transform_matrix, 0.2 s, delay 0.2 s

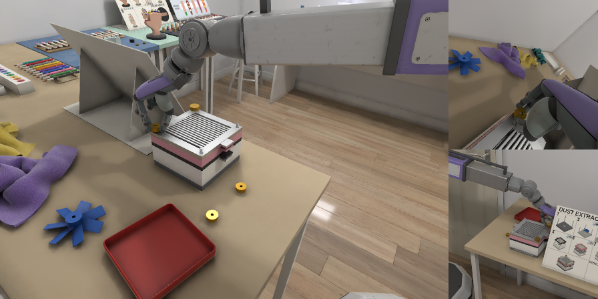R 808 113 877, 0 -2 -100, 94 33 -1, 16, tips 17 31 122, 24 61 123, 6 63 123, -8 28 66, -17 31 58. Base. Camera 391 516 1216, 40 -71 -58, -85 -52 5
matrix: -0.334 0.943 -0.005 0.808 0.942 0.334 -0.017 0.113 -0.015 -0.010 -1.000 0.877; gripper: 0.016; thumb: 0.017 0.031 0.122; index: 0.024 0.061 0.123; middle: 0.006 0.063 0.123; ring: -0.008 0.028 0.066; little: -0.017 0.031 0.058
base: 0.000 0.000 0.000

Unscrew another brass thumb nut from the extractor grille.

matrix: -0.836 0.548 0.000 0.809 0.548 0.836 0.002 0.113 0.001 0.002 -1.000 0.878; gripper: 0.001; thumb: 0.017 0.051 0.114; index: 0.023 0.053 0.121; middle: 0.005 0.051 0.118; ring: -0.009 0.028 0.063; little: -0.017 0.031 0.057
